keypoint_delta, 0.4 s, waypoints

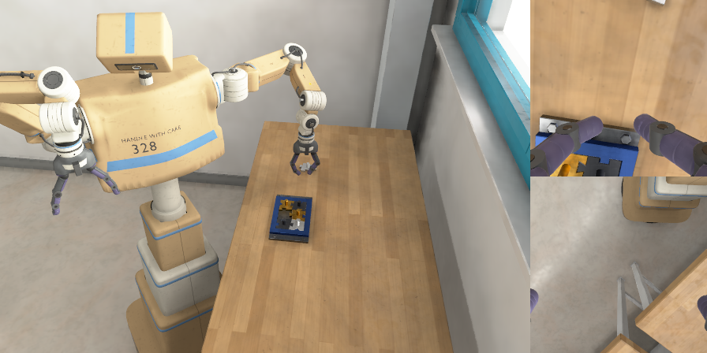R -451 749 870, 0 100 0, 87 0 50, 126, tips 0 -74 146, 0 74 147. L 139 1093 1422, -1 100 -1, 100 1 7, 25, tips 0 21 146, 0 -21 146. Base. Camera 1186, -1 62 79, 100 1 0

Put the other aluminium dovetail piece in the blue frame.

R500500500 L527512638505499501496499501t500500500i500500500 B500500500
